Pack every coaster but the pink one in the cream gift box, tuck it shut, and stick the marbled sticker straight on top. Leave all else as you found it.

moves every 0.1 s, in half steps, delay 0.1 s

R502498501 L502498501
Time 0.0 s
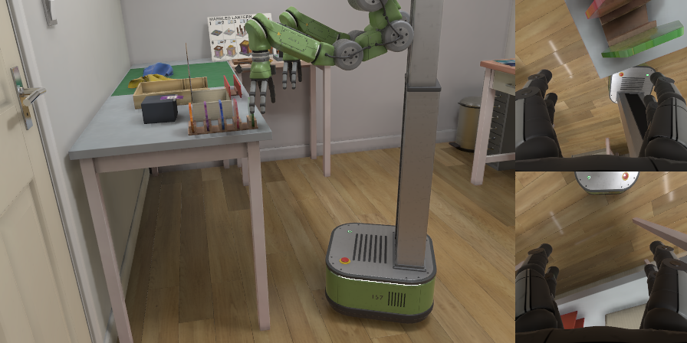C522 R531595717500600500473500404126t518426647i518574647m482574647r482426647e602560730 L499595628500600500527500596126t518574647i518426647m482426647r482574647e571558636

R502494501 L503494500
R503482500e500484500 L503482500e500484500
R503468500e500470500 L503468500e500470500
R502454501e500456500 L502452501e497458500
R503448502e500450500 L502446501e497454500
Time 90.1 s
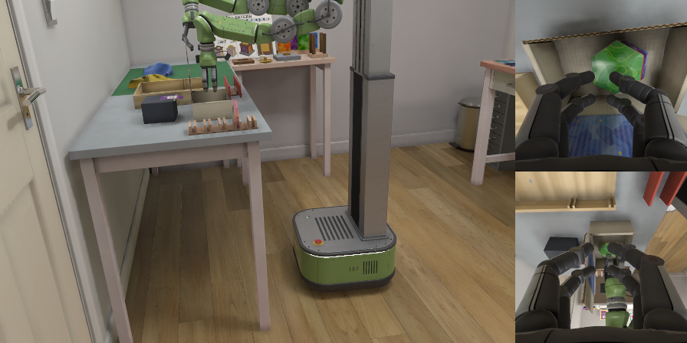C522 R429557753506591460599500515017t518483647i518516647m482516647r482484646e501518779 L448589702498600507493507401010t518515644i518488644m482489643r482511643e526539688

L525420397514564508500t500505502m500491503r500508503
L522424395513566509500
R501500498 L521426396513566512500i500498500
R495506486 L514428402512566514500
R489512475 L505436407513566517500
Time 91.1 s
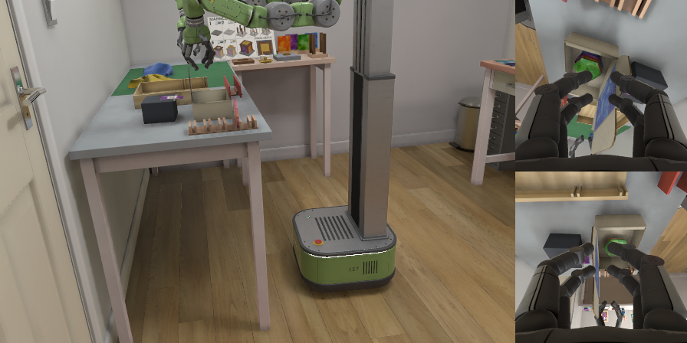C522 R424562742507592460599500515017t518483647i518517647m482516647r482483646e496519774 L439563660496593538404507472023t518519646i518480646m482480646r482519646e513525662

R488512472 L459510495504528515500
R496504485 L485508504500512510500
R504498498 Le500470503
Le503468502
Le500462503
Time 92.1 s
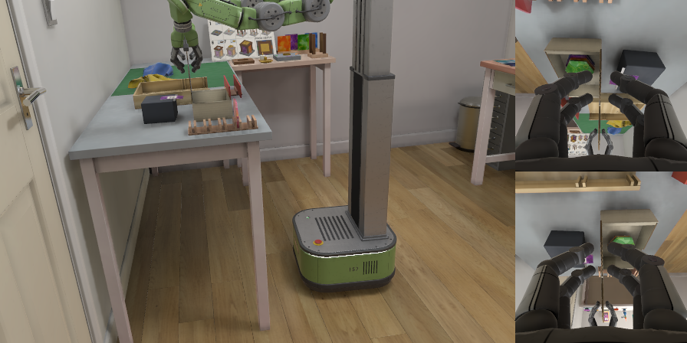C522 R421564738506591460599500515017t518483647i518517647m482516647r482483646e494518772 L433564659494591540401500485023t518519646i518480646m482480646r482519646e508525660

hold
hold
hold
R505516494t500505500i500495500m500495500r500505500 L501516508t500496500i500505500m500505500r500496500
R508532486500502500500 L501532516
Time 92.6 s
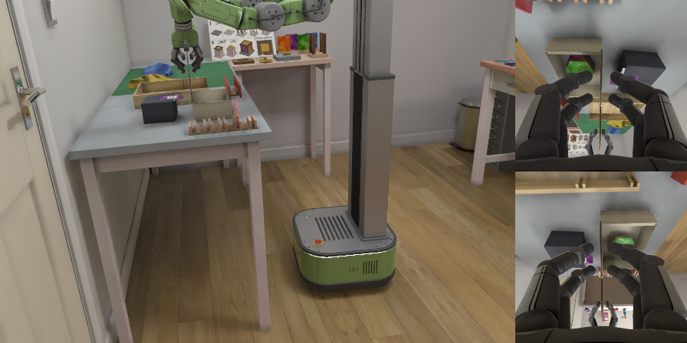C522 R421565738506591460599500515015t518484647i518516647m482516647r482484647e494519772 L433565660494591540401500485022t518519646i518481646m482481646r482519646e508526660

R509538484t500505500i500494500m500494500r500505500 L502536518t500496500r500496500
R507528487t500505500i500494500m500494500r500505500 L501528516t500496500i500505500m500505500r500496500
R506518492t500505500i500494500m500494500r500505500 L503518512t500496500i500505500m500505500r500496500
R505512496t500505500i500494500m500494500r500505500 L504510508t500496500i500505500m500505500r500496500
Rt500501500m500498500r500505500 L504504505t500496500i500505500m500505500r500495500
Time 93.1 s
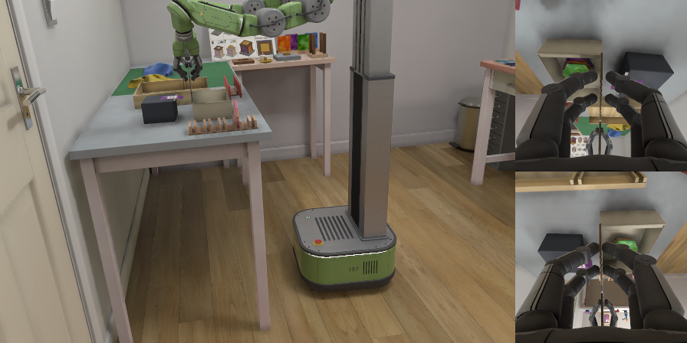C522 R422572735506592460599500514000t518492647i518508647m482508647r482491647e495523771 L433573663494591540401500485007t518512646i518489647m482489647r482513646e509531662

R504504501t500503498i500494497m500494497r500504498 L503502502500498500500t500496500i500505500m500505500r500496500
R506506499500504500500t500509496i500487494m500487494r500512494 L504500501500494500500t500496500i500505500m500505500r500495500
R506504499500510500500t500514493i500481490m500481490r500519490 L504500501500490500500t500498500i500505500m500505500r500495500
R510502500500518500500t500514493i500481490m500480490r500519490 L510500503500482500500i500502499m500502499r500499499
R517504500500528500500 L515500503499472502500t500494497i500509495m500509495r500492496
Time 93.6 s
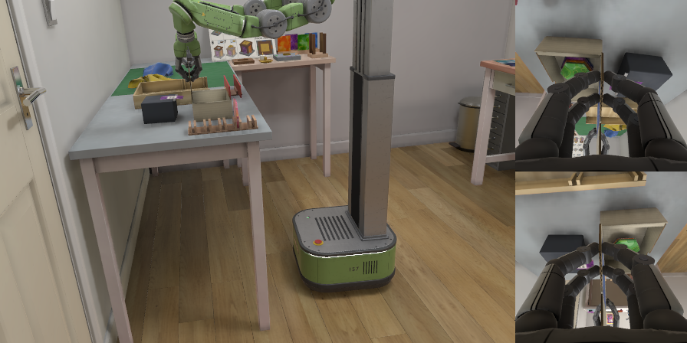C522 R423573735503591460600500507000t518493646i518506646m482507646r482493646e497525771 L433573663491591540403500478001t518509647i518493647m482492648r482509647e511533662

R524502500499544502500 L521500508499456502500t500489494i500515492m500516491r500485492
R530502499499556502500 L527500510500446503500t500486493i500519490m500520489r500481490
R534504497499560502500 L531498512500440503500t500486493i500518491r500482491
R536504494499562502500 L532498513502438501500i500517491m500519490
R535502493499562502500 L532498518503438502500
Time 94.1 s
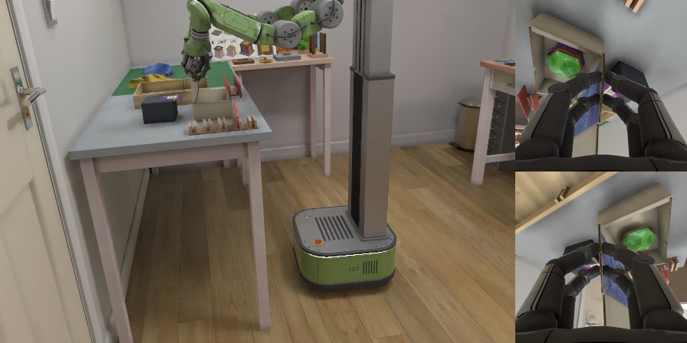C522 R429573734482591463592502461000t518492646i518506646m482507646r482493646e513540771 L439573665472591530424498435000t518509646i518495646m482493646r482507646e526544668

R535502493497562500500 L529498521502440504500r500484492
R533502492497562500500 L526498522502440501500
R533502489497562500500 L525498523502440501500
R531502488497562500500 L522498524503438502500
R529504487496562502500 L522498524504438505500
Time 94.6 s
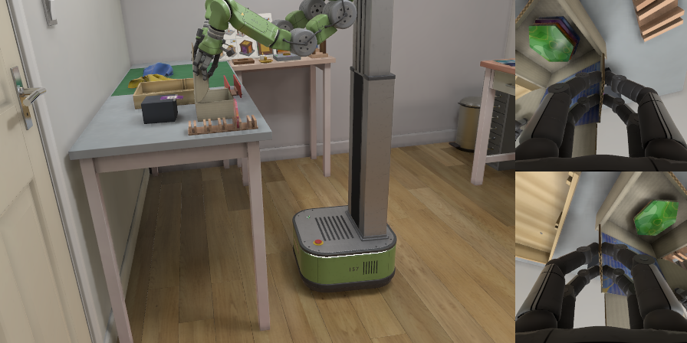C522 R436573731463590476557502418000t518492646i518506646m482507646r482493646e526549768 L445574670458590512470498405000t518509646i518495646m482493646r482507646e540551676

R532506486495560506500 L525500523503440510500
R537508487492558514500 L531504525504444515500
R549516491490552525500 L541512525503450527500
R560524496486542537500 L552522523502458538500
R564534504488526548500 L560530519498474550500
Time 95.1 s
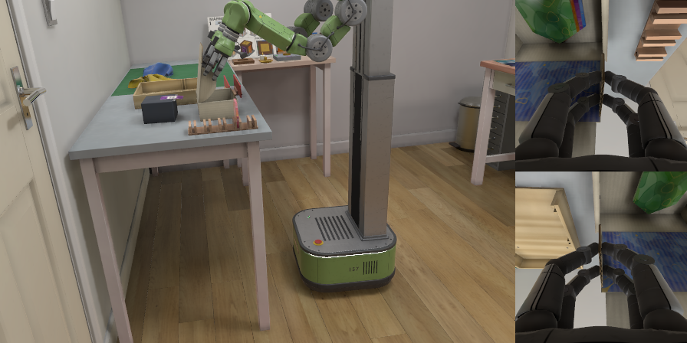C522 R445576729440580492513499401000t518492646i518506646m482507646r482493646e544558769 L453576675440580490517501402000t518509646i518495646m482493646r482507646e561559682

R563542508489510556500 L562538513493490557500
R555548513492498559500 L555544505489504559500
R545550513495492558500 L543546502483510557500
R532544511499490549500 L530540499484510545500
R521534508501490536500 L522530501488508533500
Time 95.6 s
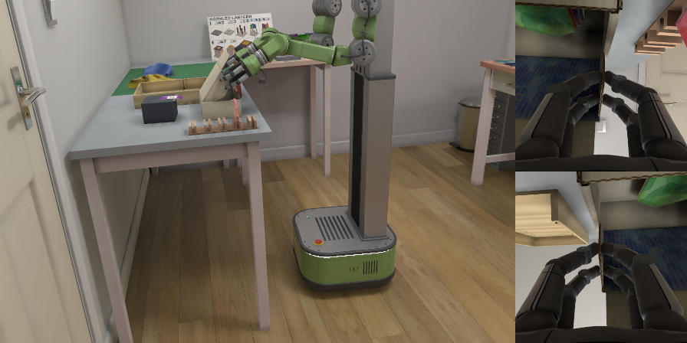C522 R457585731410542488513500401000t518492646i518506646m482507647r482493646e572567787 L465586677410542486516500401000t518508646i518495646m482493646r482507646e598563680

R512522504502494518500 L510518500494504518500
L503508500497502508500
hold
L501498498
Rt500510495i500486493m500485492r500513493
R502502501500500500500t500503499i500495498m500495498r500505498
R503500502t500499500i500501500m500501500r500499500
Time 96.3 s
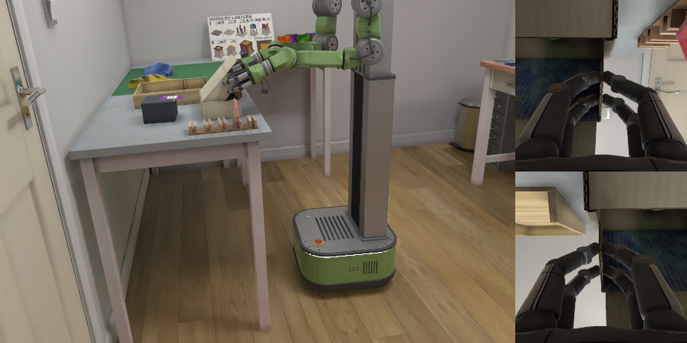C522 R458588731407534486516501401000t518492646i518506646m482507647r482493646e575567790 L467588677407534487514499401000t518508646i518494646m482493646r482507646e602562680

Rt500499500m500501500r500499500
R508498503t500498500i500502500m500501500r500498500
R526490504503498500500t500498500i500502500m500502500r500498500
R545480506511496495500t500496500i500505500m500505500r500496500
R555472503528490486500m500505499r500496500
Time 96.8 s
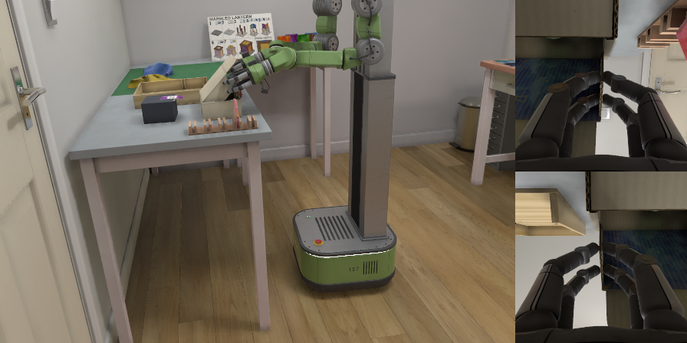C522 R462586732408535485517503401004t518489647i518510647m482510647r482490646e578566793 L466588677407534487514499401000t518508646i518494646m482493646r482507646e602562680

R554468497544482477500m500503499
R552466493551474470500r500498500
R550464492553470467500
R548456485555466465500
R543444474552462466500
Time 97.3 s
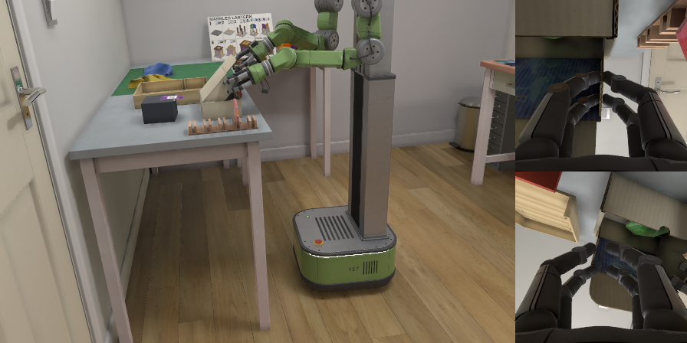C522 R476579731422561488540534415011t518486647i518514647m482514646r482487646e574562792 L467588677407534487514499401000t518508646i518494646m482493646r482507646e602562680

R530422455546462467500e432460424 Le500502500
R516404440542464469500e415440402 Le500504500
R503402431539462469500
R494416434536458467500
R485450452533450467500
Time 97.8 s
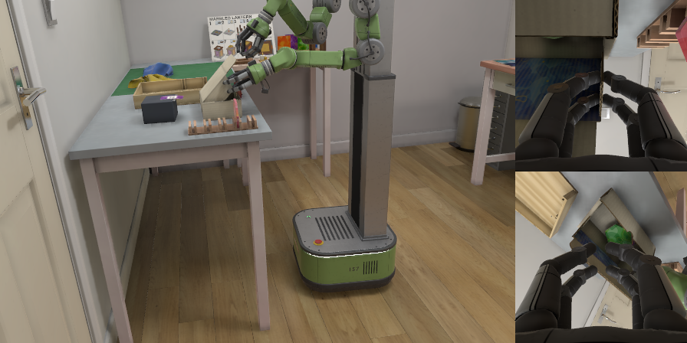C522 R482558718446584494575545452011t518486647i518514647m482514646r482486646e554546769 L467588677407534487514499401000t518508646i518494646m482493646r482507646e602563680

R478486469529446469500
R474510481527442470500
R473516486521444471500
R478516489515454476500
R484512491509466484500
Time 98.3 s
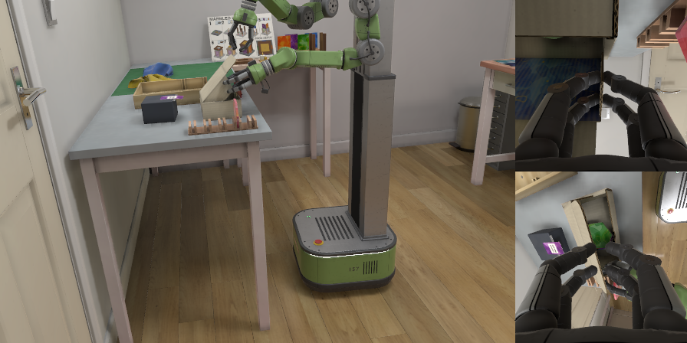C522 R476557711474596497596526504011t518486647i518514647m482514646r482486646e541532759 L467588677407534487514499401000t518508646i518494646m482493646r482507646e602563680

R494506495503480492500
hold
R503500502
hold
R502500501t500503500i500496500m500498500r500502500
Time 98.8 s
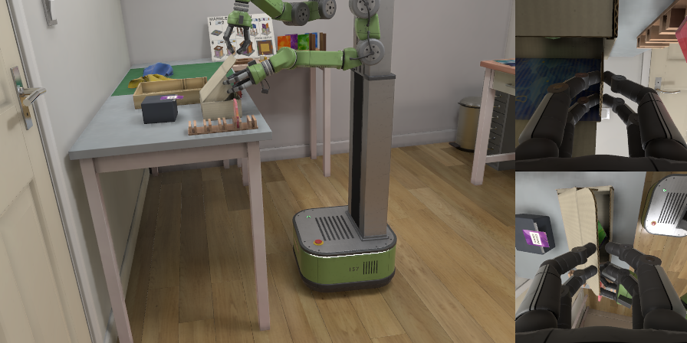C522 R475558710480598496596521516011t518486647i518514647m482514646r482486646e539530758 L467588677407534487514499401000t518508646i518494646m482493646r482507646e602563680

R498502499t500505500i500494500m500496500r500505500
R492506497501500498500t500505500m500496500
R492508497t500505500i500494499m500496500r500505500
R494510498t500505500i500495499m500496500r500505500
R502514501499500504500i500496500m500496500r500505500
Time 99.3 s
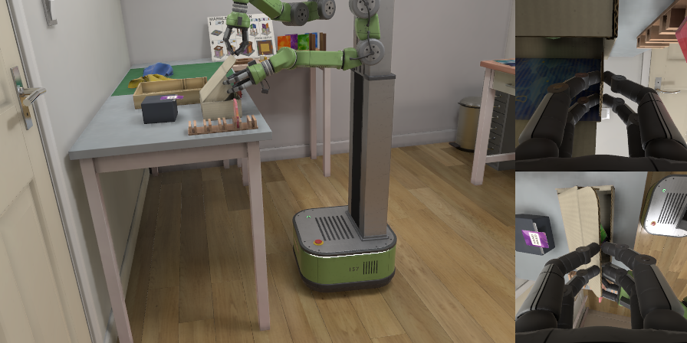C522 R473560709480598497597520516000t518493647i518507647m482510646r482492647e538531757 L467588677407534487514499401000t518508646i518494646m482493646r482507646e602563680

R510518503499500509500m500495500
R519522504497500515500t500503499i500496498m500497499r500503499
R521524505497500518500t500507497i500490495m500492496r500508496
R519526504496500519500m500492496
R515526503496500519500t500508497i500490496r500509496
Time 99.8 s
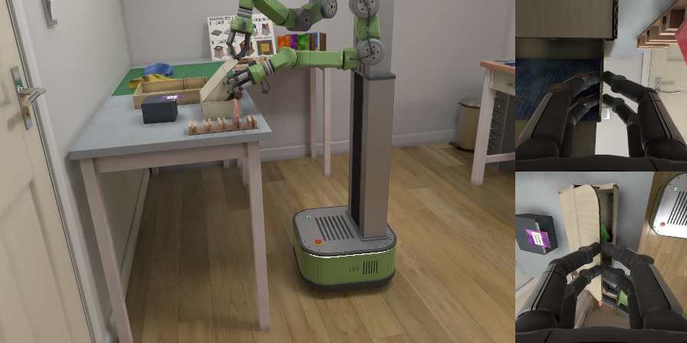C522 R476565709469595495594531516000t518494647i518506647m482506646r482494647e545540762 L467588677407534487514499401000t518508646i518494646m482493646r482507646e602563680

R513528502499500519500t500507497m500492497
R512528504498500516500
R508520503497500510500
R503510502499500504500
hold
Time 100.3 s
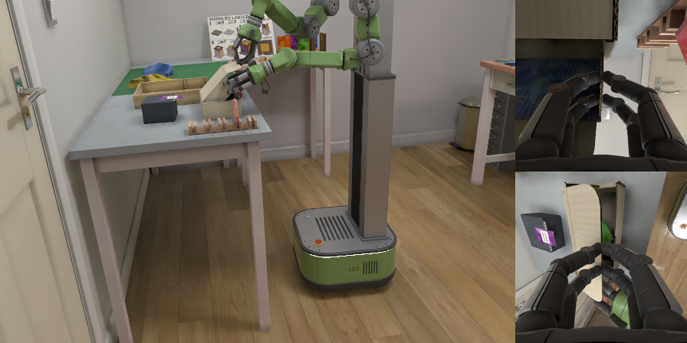C522 R478570710457590492589544515000t518497646i518504646m482506646r482494646e551546766 L467588677407534487514499401000t518508646i518494646m482493646r482507646e602563680

hold
Lt500493497i500509496m500510495r500491496
L503496502t500501500i500501500m500501500r500499500
Li500499500m500499500r500501500
L509494501t500501500i500499500m500499500r500501500
L528490506t500501499i500498499m500498499r500502499
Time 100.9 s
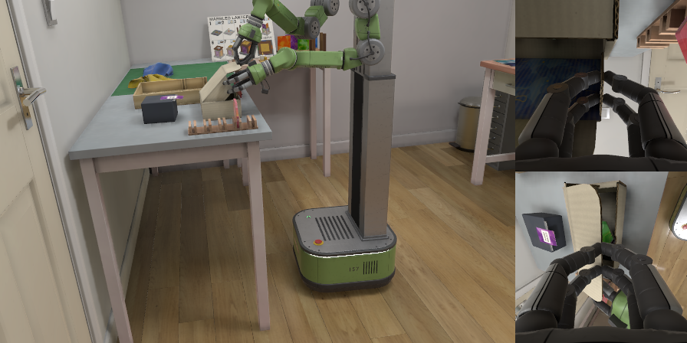C522 R478570709456590493589544515000t518497646i518504646m482506646r482494646e551546766 L467588677407534487514499401001t519510646i518492647m482492647r482509647e602563680

L549488504500498497500t500502499i500498499m500498499r500502499
L563500481493492485500t500508500i500491500m500491500r500508500
L562512451485486469500
L553520427481480454500t500505501
L534522416482476443500
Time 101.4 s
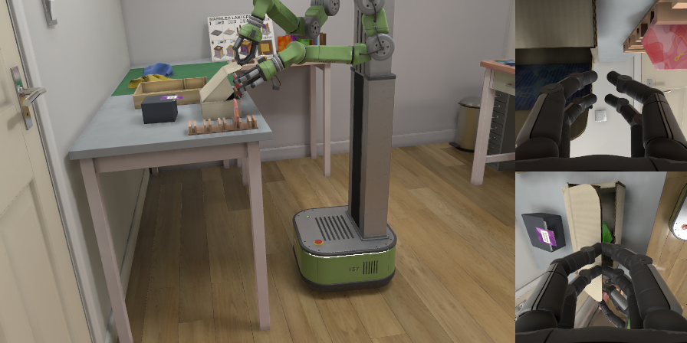C522 R478570710456590493589544515000t518497646i518504646m482506646r482494646e551546766 L480588671414546478519490402017t519517646i518484646m482484646r482516646e610558681

L489498426490478436500i500498500
L443468446502486432500r500501500
L406452469512492435500
L386450484520496438500
L381464498525498444500
